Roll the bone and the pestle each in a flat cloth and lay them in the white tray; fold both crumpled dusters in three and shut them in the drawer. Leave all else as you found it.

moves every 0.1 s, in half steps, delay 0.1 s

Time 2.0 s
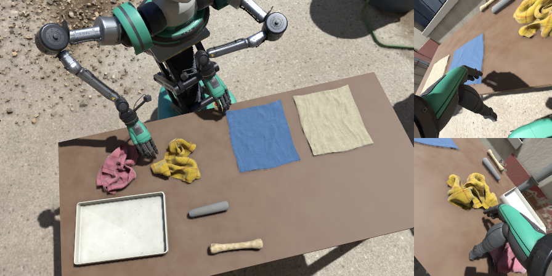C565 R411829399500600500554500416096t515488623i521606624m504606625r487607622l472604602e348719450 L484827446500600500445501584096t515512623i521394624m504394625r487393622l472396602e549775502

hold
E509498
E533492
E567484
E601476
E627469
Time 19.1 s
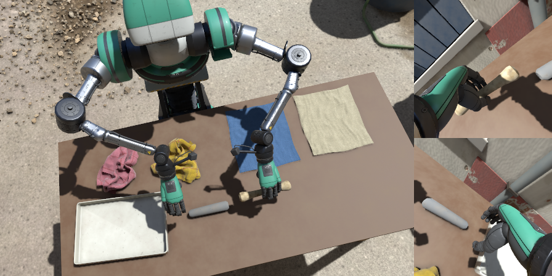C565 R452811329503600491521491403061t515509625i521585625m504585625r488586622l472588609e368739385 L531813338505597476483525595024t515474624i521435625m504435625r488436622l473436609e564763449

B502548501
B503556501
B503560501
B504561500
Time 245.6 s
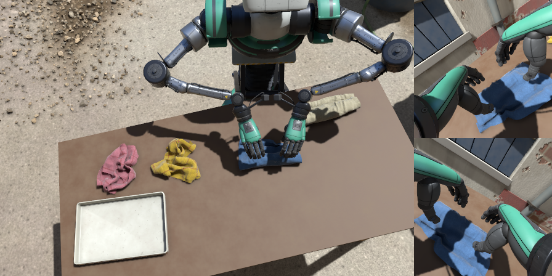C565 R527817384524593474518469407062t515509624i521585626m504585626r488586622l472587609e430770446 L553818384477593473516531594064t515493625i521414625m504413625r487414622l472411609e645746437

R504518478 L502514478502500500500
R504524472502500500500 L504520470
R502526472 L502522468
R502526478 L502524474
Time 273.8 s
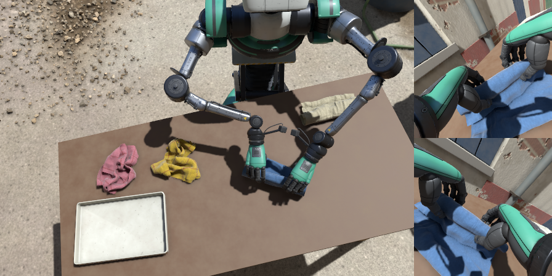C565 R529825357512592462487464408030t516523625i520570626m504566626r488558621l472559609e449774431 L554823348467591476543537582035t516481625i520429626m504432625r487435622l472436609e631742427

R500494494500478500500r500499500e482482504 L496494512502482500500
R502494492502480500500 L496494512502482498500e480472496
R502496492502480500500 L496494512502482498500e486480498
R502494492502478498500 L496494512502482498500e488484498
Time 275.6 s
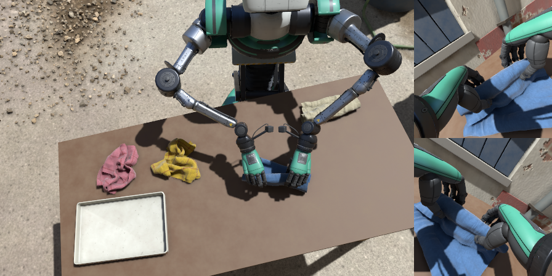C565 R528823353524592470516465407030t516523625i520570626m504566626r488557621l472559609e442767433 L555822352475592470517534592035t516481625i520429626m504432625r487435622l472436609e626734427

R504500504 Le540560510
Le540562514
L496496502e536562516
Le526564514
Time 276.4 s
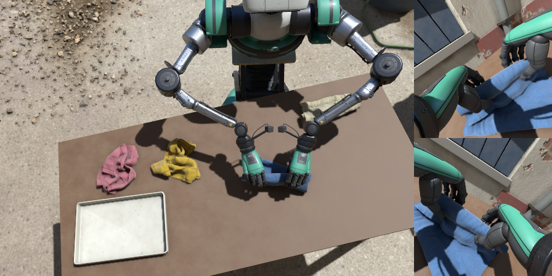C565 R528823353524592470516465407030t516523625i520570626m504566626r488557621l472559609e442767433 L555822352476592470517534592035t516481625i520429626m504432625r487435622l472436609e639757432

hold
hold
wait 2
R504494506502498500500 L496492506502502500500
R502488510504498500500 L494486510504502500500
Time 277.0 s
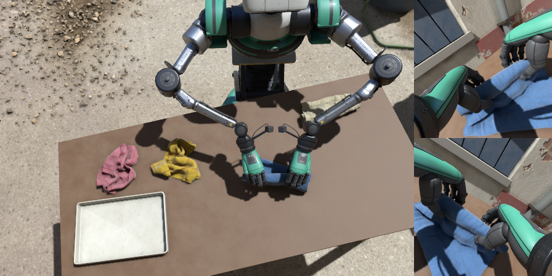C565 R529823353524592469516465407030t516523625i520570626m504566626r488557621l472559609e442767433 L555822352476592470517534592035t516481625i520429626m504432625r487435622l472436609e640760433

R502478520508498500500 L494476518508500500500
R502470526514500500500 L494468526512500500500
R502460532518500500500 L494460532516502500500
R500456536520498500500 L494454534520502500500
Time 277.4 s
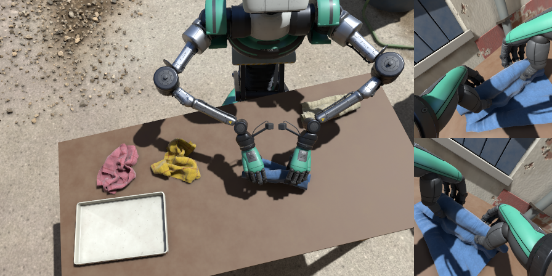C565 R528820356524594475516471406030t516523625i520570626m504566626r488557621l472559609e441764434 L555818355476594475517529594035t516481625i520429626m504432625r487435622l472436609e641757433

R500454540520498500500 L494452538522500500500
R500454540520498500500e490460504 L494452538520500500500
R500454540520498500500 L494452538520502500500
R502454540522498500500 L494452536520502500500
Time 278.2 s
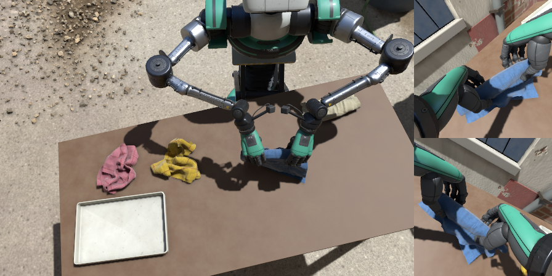C565 R528803372524597501516497401030t517523625i520570626m504566626r488557621l472559609e436752436 L554802370476597502517502599035t515481625i520429626m504432625r487435622l472436609e644745436

R500482542522498500500 L494480540522502500500e498482502
R500486542524498500500 L494484540522502500500
R500488542524500500500 L494486540522500500500
R500490542522500500500 L494486540522500500500
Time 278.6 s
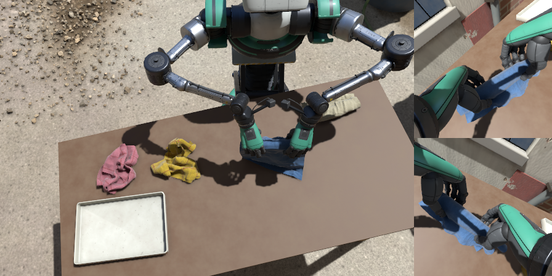C565 R527799380525596516516512402030t517523625i520570626m504566626r488557621l472559609e436749437 L553798379476596516517488598035t515481625i520429626m504432625r487435622l472436609e644741437

R498490544522498500500 L494488540522500502500
R498490544522498500500 L494486542522500502500
R498490544524498500500 L494488542522500500500
R500490542524500500500 L494488540522500500500r501506498
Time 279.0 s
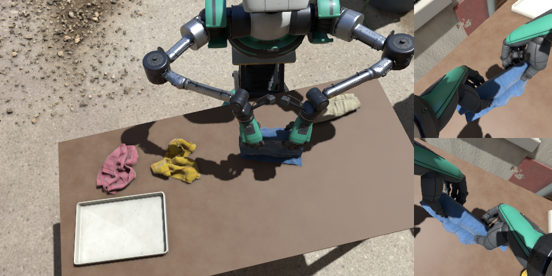C565 R527798388525592530516526405030t516523625i520570626m504566626r488557621l472559609e435748438 L553796387476592530517473595035t515481625i520429626m504432625r487435622l472436609e644741437

R498490542524500500500e502490500 L494490540524500502500
R498492542522498500500 L494490540524500502500
R500494540522498500500 L496492538522500500500r501505498
R500498540522500500500 L496496538522500500500e496494498
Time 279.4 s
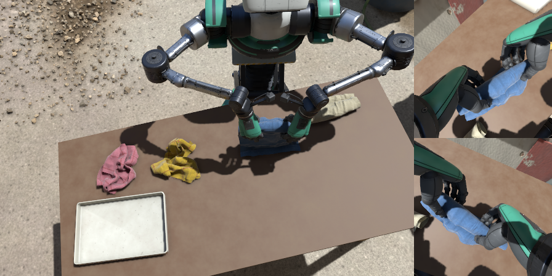C565 R526796397525587544516541410030t516523625i520570626m504566626r488557621l472559609e434747438 L552795396476587544517459590035t516481625i520429626m504432625r487435622l472436609e644740437

R498500538522500500500 L494498536524500502500
R498500538524500500500 L494498536524500502500r500504499
R498502538524498500500 L494500536522500500500
R500502538524498500500 L496500536522500500500
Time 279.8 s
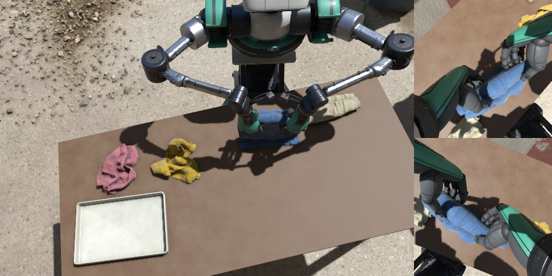C565 R526795405525579556516554417030t516523625i520570626m504566626r488557621l472559609e434748438 L552794404476579557517446582035t516481625i520429626m504433625r487435622l472436609e644740437

R498502538522500500500 L496500536522500500500
R498500536522500500500 L496500536522500502500
R498500534520500500500 L494500534520500502500
R498502530518500500500 L496500528518500500500
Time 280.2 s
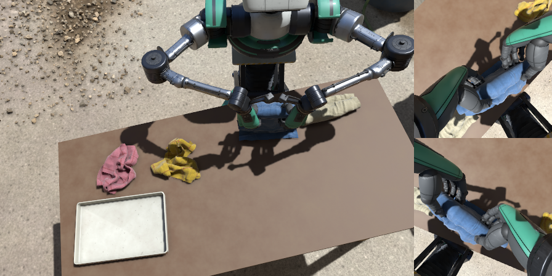C565 R526795413525570567516565426030t516523625i520570626m504566626r488557621l472559609e434749439 L551794411476570568517434573035t516480625i520429626m504432625r487435622l472436609e643742436

R500502522514500500500 L496498520514500500500r501505499
R500500514510500500500 L496498512
L496498506504500502500
hold
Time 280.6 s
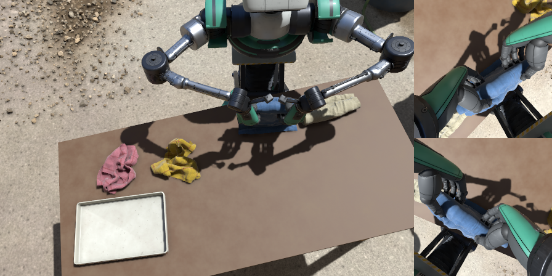C565 R525796417524563574516572433030t516523625i520570626m504566626r488557621l472559609e434750439 L551794416476563574517428567034t516480625i520429626m504432625r487435622l472436609e643743436

R502500502
hold
Lr500505498
hold
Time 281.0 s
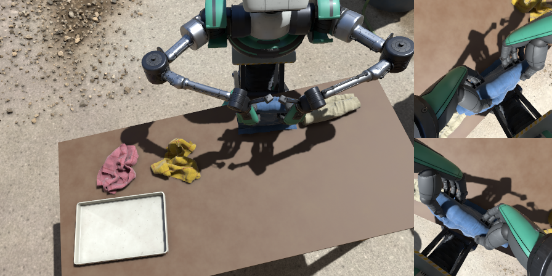C565 R525796417524563574516573433030t516523625i520570626m504566626r488557621l472559609e434750439 L551794416476562575517427566034t516480625i520429626m504432625r487435622l472436609e643743436

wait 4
R500502498 L498502498
R502506494 L498508494
R502516488 L498516488
R502522480 L498522480
R500530474 L496530472e484504486
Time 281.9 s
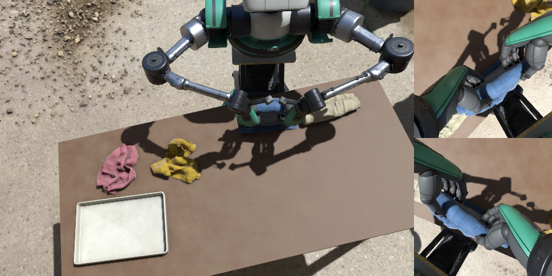C565 R525797416524563574516573433030t516523625i520570626m504566626r488557621l472559609e434751438 L551796415476562575517427566034t517480625i520429626m504432625r487435622l472436609e643744435

R500534468e512508488 L496534468
R502536466 L498536466
R502534464 L498534464498500500500
R502534464 L498534462
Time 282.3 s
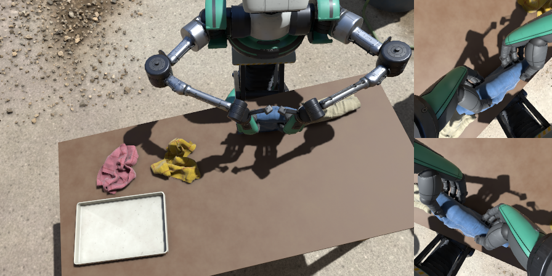C565 R525804410524562574516573433030t516523625i520570626m504566626r488557621l472559609e436753436 L551802409476562575517427566034t517480625i520429626m504432625r487435622l472436609e640746433

R502534464498500498500 L498534462
R502532464 L498534462498500500500
R502532462 L496532464
R502532462498500500500 L496532462496498500500
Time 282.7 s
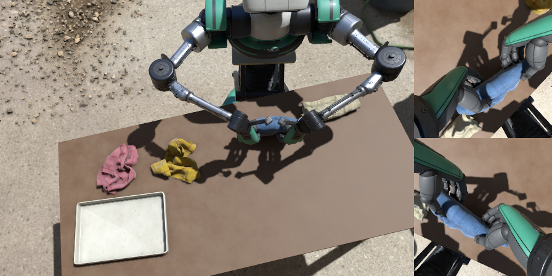C565 R525811403525563574517572433030t516523625i520570626m504566626r488557621l472559609e439756433 L551809401477562575517427566034t516480625i520429626m504432625r487435622l472436609e637749430

R502532464 L498532462
R502530464496500500500 L498532462496500500500
R502530466 L498530464496500500500
R502528464496500500500 L496528464494500500500
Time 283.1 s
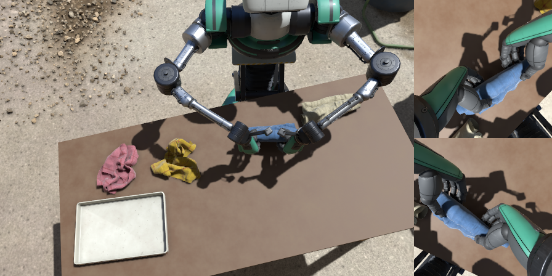C565 R525817395524564573517571432030t516523625i520570626m504566626r488557621l472559609e443759431 L551816394477564574517428567034t516480625i520429626m504432625r487435622l472436609e633752427

R502528464496500500500e520506488 L496528464494500502500e480508490
R504526464494500498500e520504488 L498526464494500502500
R504526466494500498500 L498526464494500500500
R504526468494500498500 L496526466494500500500
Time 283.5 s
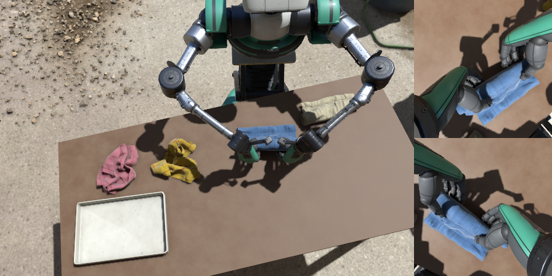C565 R525823387524566571516569430030t516523625i520570626m504566626r488557621l472559609e447760428 L551822386476566572518430570034t517480625i520429626m504432625r487435622l472436609e629755425

R502524470496500500500 L496524470494500500500
R502518474496500500500 L496520474494500500500
R502516480496500500500 L496516480494500500500
R502512486 L496512486
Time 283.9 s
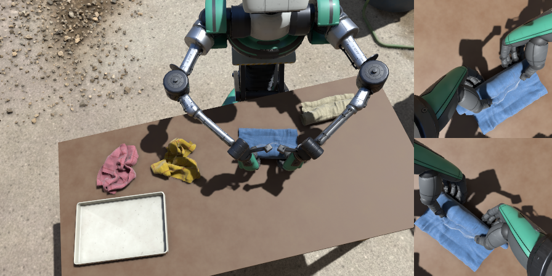C565 R525828381524568569516567428030t516523625i520570626m504566626r488557621l472559609e451762426 L551827380477568570517433572034t517480625i520429626m504432625r487435622l472436609e625757423

R504508492498500498500 L496510490
R504504494498500498500 L496506494498500500500
R504502498 L496502496
R504500500
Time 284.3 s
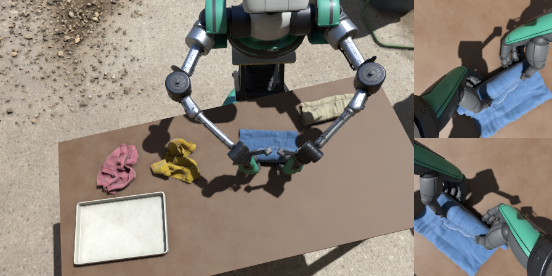C565 R525830378525569568517566426030t516523625i520570626m504566626r488557621l472559609e453764426 L551829377477569568517434573034t516480625i520429626m504432625r487435622l472436609e623759423

hold
hold
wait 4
R502496500498500500500t502531490i500480494r500501500 L496496500496500502500t501469491i500518495r501504499
R502494500496500500500t501519495i501488497m500497498r500508501l499508501 L496494500494500502500t500480496i500509498m500501499r501497500l500493501
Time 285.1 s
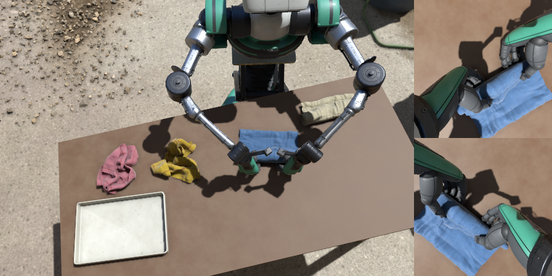C565 R525831378525570567517565426030t516523625i520570626m504566626r488557621l472559609e453764426 L551829377477569568517434573034t516480625i520429626m504432625r487435622l472436609e623759423

R504492500492500500500t500500499i501503499m500507499r500519501l500517501 L496494500492500500500t499499499i501496499m500491500r500487500l500488501
R504492502490500498500t499490500i501511499m501510500r500522500l500517501 L496494500490500500500t499509500i501489500m500489501r500487500l500484500
R500494500486500498500t499487500i500511499m501510500l500513500 L498494500486500500500t500512500i501490499m501486500r500489500l501487499
R498496502482500500500i500509499m500510500r500508499l501509499 L502496500482500500500i500492500m501489500r500491499l500490499
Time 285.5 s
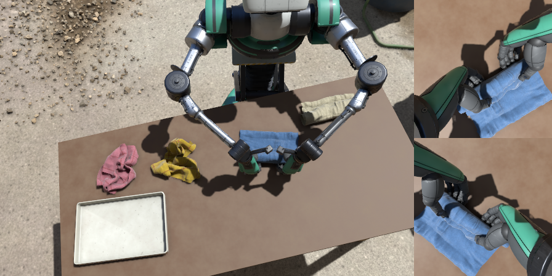C565 R526830378525573564517562423037t515522624i521575626m504572625r487574622l472574611e451763426 L550829377477573565517438576041t515480624i521423625m504424625r487425622l472424610e624758423

R498498502478500500500t500496500i500502500 L502496502478500500500t500504500i500497500m500495500
R500498504476500500500 L500496502476500500500m499500500e524480512
R498498506472500500500t500501500m500501500 L500498504472500500500i500501500m500502500r500499500
R500498508468500500500 L500500508468500500500
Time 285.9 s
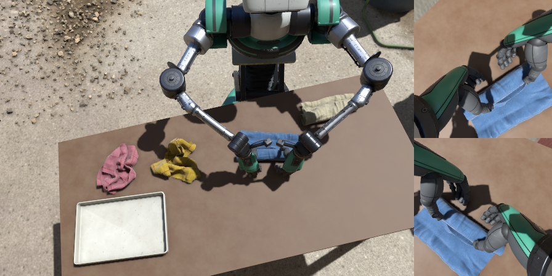C565 R525830378525581553517550415055t515511625i521582625m504581625r487582621l473583610e447762429 L551828376477581553517449585060t515490624i521416625m504415626r487416621l472415609e629755425

R500500510464500500500 L500502512464500500500
R500502510462500500500e468490522 L500500512462500500500
R500502510462500500500 L500502510462500502500
R500504510466500498500 L500504510464500502500
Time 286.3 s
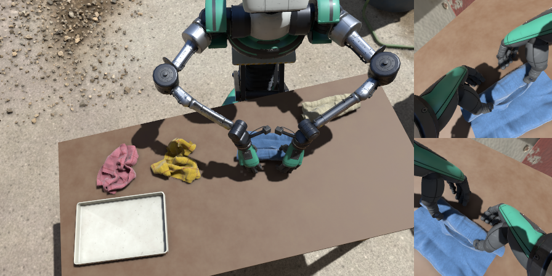C565 R525830378524592532516528406054t515512625i521582625m504582625r487582621l473583610e440760433 L551829377477592532517471594059t515490624i521416625m504417626r487416621l472414609e635752429

R500506508470500498500 L500506510470500500500
R500508506474500500500 L500508506474500500500t499498500e514508510
R500506504480500500500t500501500 L500508502480500500500
R500506502486500500500 L502508500486500500500t498496500
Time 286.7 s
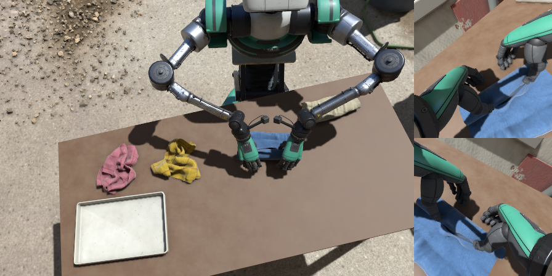C565 R525831379525596511517507402055t515511625i521582625m504582625r487582621l473583610e436762437 L550829378476596511517493598061t516492624i521416625m504417626r487416621l472414609e639753432

R500504498
Rt500502500 L500504498t499496500
Lt500498500
L500500500
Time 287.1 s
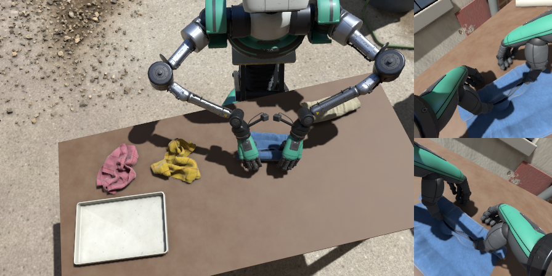C565 R526832379524597505517501401055t515512625i521582625m504582625r487582621l473583610e435763438 L550831378476597505517499598058t515490624i521416625m504417626r487416621l472414609e640754432

hold
hold
Lt500499500
R500502500t500501499
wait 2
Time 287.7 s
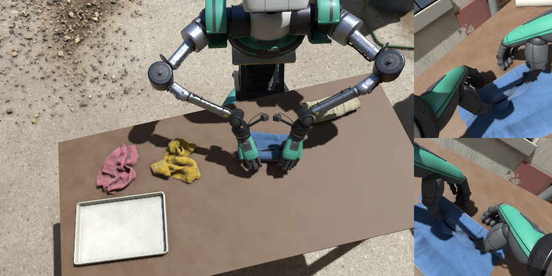C565 R525832379524597505517501401054t515512624i521582625m504582625r487582621l473583610e435763438 L550831378476597505517499598058t515490624i521416625m504417626r487416621l472414609e640754432

hold
R500500500502500500500t500503500i500499500r500495500l500496500 L500500500502500500500t500498500i500501500m500501500r500505500l500504500
R500498502506502500500t500508500i500496500m500498500r500494500l500495500 L500500500506502500500t500493500i500504500m500502500r500506500l500505500
R498498504512502500500t500503501i500499500m500499500r500497500l500498500 L500498500512502500500t500498500i500501500m500501500r500503500l500502500
R500498504518504500500t500506500i500497500m500498500r500497500l500498500 L500498500518504498500t500493500i500504500m500502500r500503500l500503500
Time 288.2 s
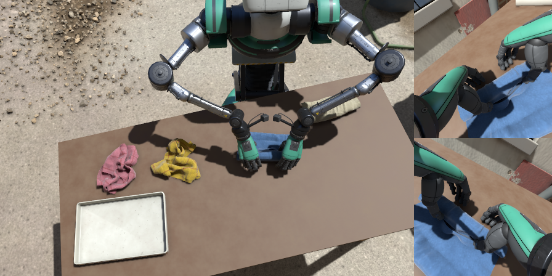C565 R525832380524597507516503401051t515515624i521580625m504581625r487578622l473580610e435763438 L550831378476597507518497598056t515488624i521418625m504417626r487420621l473418609e640754432

R500498506524504500500t500497500i500501500r500503500l500503500 L500498502524504498500t500501500i500500499m500501500r500497500l500497500
R500496506526506500500i500501500e510482488 L500496502526506498500t500502500i500499500
R500496508526504500500i500501500r500503500 L500496502526506500500i500499500
R498496506522504500500 L500496502522504500500
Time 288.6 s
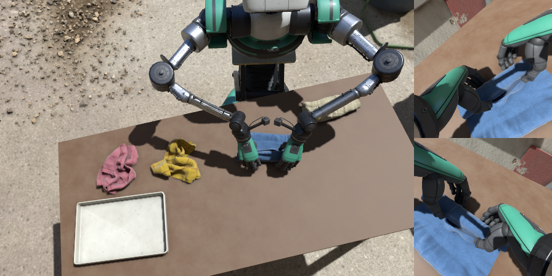C565 R525832381525595520513517402049t515516624i521579625m504579625r487579622l473581610e437761436 L550831379477595522521482596052t515486625i521419625m504419626r487419621l473417609e637751430

R500498506516504500500 L500498502516502500500
R500498504510502500500 L500498502510502500500
hold
Ri500499500
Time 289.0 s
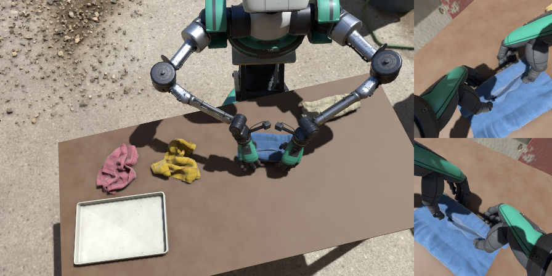C565 R525831383526591531511529405050t515514624i521580626m504579625r487580621l473582610e439760434 L550830380478591534523471593054t515488625i521419625m504419626r487418621l473416609e635751429

hold
hold
R500500500
R500500496 L500500496 B499500500
R500500494 L500500492 B497500500
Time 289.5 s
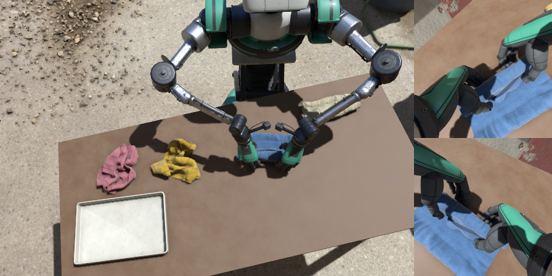C565 R525831383526591532511530405050t515514624i521580626m504579625r487580621l473582610e439760434 L550830380478591535523470593054t515488625i521419625m504419626r487418621l473416609e635751429

R500500490 L500498490 B494500500
R500498488 L500498488 B493500500
R500498484 L500498486e490496494 B491500500
R500498482 L498500482 B490500500
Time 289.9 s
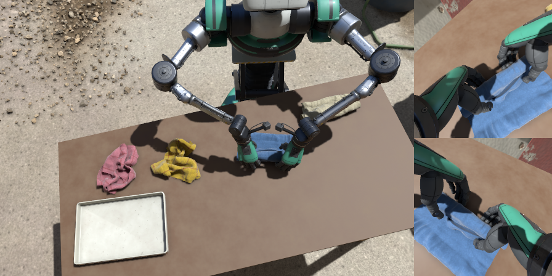C565 R525831383526591532511530405050t515514624i521579626m504579625r487580621l473582610e440760436 L551830380478591535523470593054t515488625i521419625m504419626r487418621l473416609e635752430

R500500476 L498500476 B488500500
R500500476 L500498474 B487500500
R500500472 L500498472 B486500500
R500498470 L500500472 B485501500
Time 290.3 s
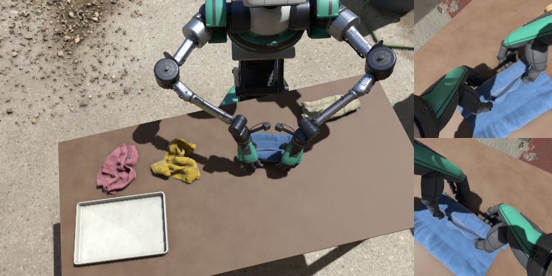C565 R525832383526591532511530405050t515514624i521579626m504579625r487580621l473582610e442760439 L550830380478591535523470593054t515488625i521419625m504419626r487418621l473416609e632752434

R500498468 L500500468 B484501500
R500498468 L500500466 B483500500
R500498468 L500498466 B483500500
R498498466 L498498466 B483500500
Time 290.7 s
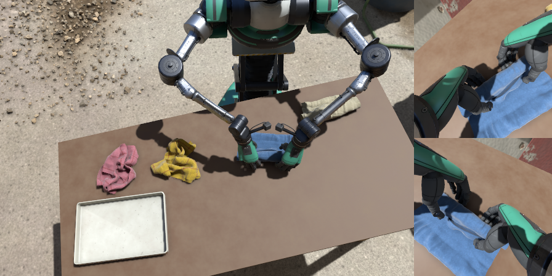C565 R526831383526591532511530405050t515514624i521579626m504579625r487580621l473582610e445761443 L551830380478591535523470593054t515488625i521419625m504419626r487418621l473416609e629753438

R498500464 L498498464 B482500500
R500500464 L500500464 B482500500
R500500466e520498488 L500500466e476502490 B482501500
R500498468e522496488 L500498468 B483501500
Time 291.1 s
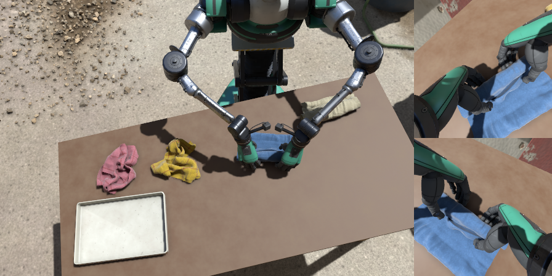C565 R525832382526591532511530405050t515514624i521579626m504579625r487580621l473582610e449762448 L550830380478591535523470592054t515488625i521419625m504419626r487418621l473416609e625755443

R500498468 L500498468 B484500500
R500498468 L500500470 B485500500
R500500470 L498500470 B485500500
R500500474 L498500472 B486500500
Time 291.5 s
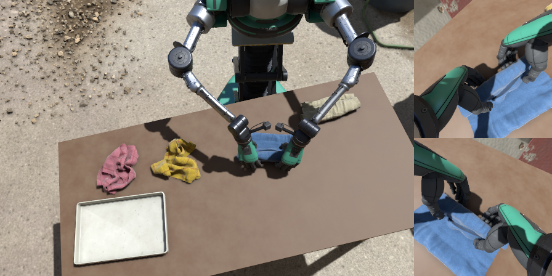C565 R525831382526591532511530405050t515514624i521579626m504579625r487580622l473582610e454762452 L550830380478591535523470593054t515488625i521419625m504419626r487418621l473416609e620756448

R500498478 L500500476 B487500500
R500500480 L500500480 B489500500
R500500482 L500500480 B491500500
R500500484 L500500484 B493500500
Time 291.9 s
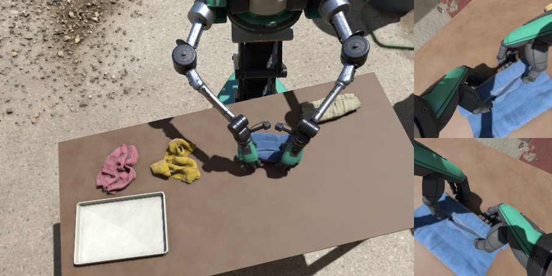C565 R525831383526591532511530405050t515514624i521579626m504579625r487580621l473582610e457763456 L550830380478591535523470593054t515488625i521419625m504419626r487418621l473416609e616758452

R498500486 L500500488 B494500500
R500500492 L500500492 B495500500
R500498496 L500498496
hold
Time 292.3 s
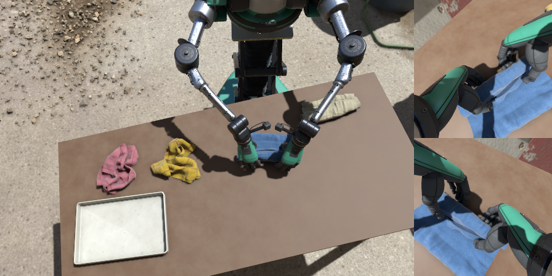C565 R525831383526591532511530405050t515514624i521579626m504579625r487580622l473582610e460763458 L550830380478591535523470593054t515488625i521419625m504419626r487418621l473416609e613759454

hold
hold
hold
hold
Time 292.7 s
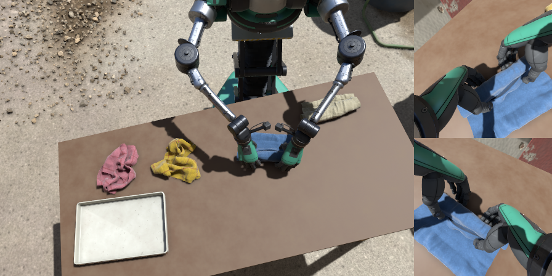C565 R525832383526591531511530405050t515514624i521579626m504579625r487580621l473582610e460763458 L550830380478591535523470593054t515488625i521419625m504419626r487418621l473416609e613759454

R498498500498502500500t500502500i500498500m500498500r500498500 L500500500498500500500t500498500i500502500m500502500r500502500l500501500
R498500498t500507500i500493500m500493500r500493500l500495500 L500502498496502500500t500492500i500507500m500508500r500507500l500506500
R498500498496502500500t500512500i500488500m500488500r500488500l500490500 L500504498496502500500t500488500i500512500m500512500r500512500l500511500
R500502500496500500500t500511500i500487500m500488500r500488500l500490499 L500504500496500500500t500488500i500512500m500513500r500512500l500511500
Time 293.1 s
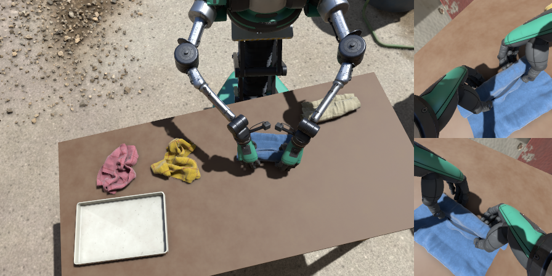C565 R525832382526592530510529405042t515518624i521575626m504575625r487575622l473579610e459763458 L550830380478592534524472593045t515483625i521423625m504424626r487422621l473420610e613759454

R500502502494500500500t500510500i500487500m500488500r500488500l500491499 L500502502494500500500t500489500i500512500m500513500r500512500l500510500
Rt500501500i500498499m500495500r500495500l500489500 L500502502494500500500t500499499i500508500m500510499r500508500l500508500
R500504502496500500500i500494498m500499499r500494500l500494500 L500504502t501486497i500508498m500506497l500507500
R500506502496500500500t500514497i500489497m500496498r500495500l500493500 L500506502496500500500t501472493i499513496m500508496r500505500l500506500
